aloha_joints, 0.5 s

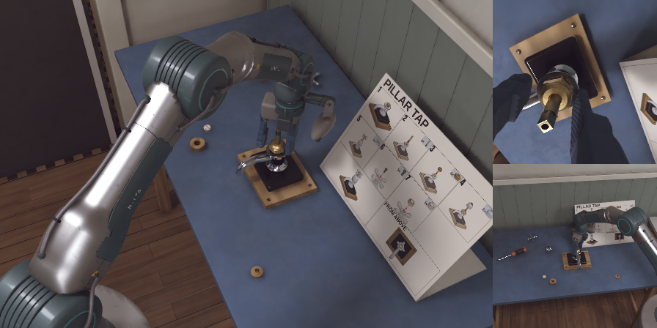R joints -10 56 73 0 51 163, 700 118 937, 0 0 -100, 47 -89 0, 52. Torso joints 270. Base. Camera -28 -489 2000, 45 46 -77, 71 -70 -1
[-0.176, 0.977, 1.267, -0.005, 0.893, 2.837, 0.58, 0.270, 0.000, 0.000, 0.000]

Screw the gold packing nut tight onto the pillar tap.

[-0.189, 1.012, 1.194, -0.005, 0.932, 2.144, 0.58, 0.270, 0.000, 0.000, 0.000]
